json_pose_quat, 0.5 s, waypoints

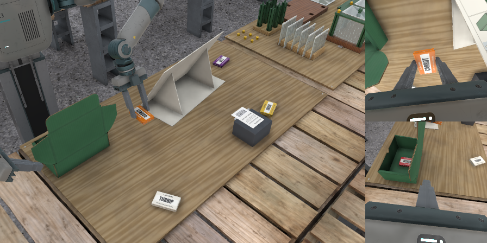R 692 -192 152, -10 70 -71, 99 14 0, 0. L 631 242 127, 36 3 -93, -10 99 -1, 55. Base. Camera 1588 -305 1083, -57 46 -68, 61 79 2
{"right": {"position": [0.692, -0.192, 0.152], "rotation": [0.290, -0.608, -0.695, -0.251], "gripper": 0.000}, "left": {"position": [0.631, 0.242, 0.127], "rotation": [0.185, -0.052, 0.981, 0.007], "gripper": 0.055}, "base": [0.000, 0.000, 0.000]}

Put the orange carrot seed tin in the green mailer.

{"right": {"rotation": [0.289, -0.608, -0.695, -0.251]}, "left": {"position": [0.497, 0.162, 0.136], "rotation": [0.183, -0.059, 0.981, 0.011], "gripper": 0.045}}
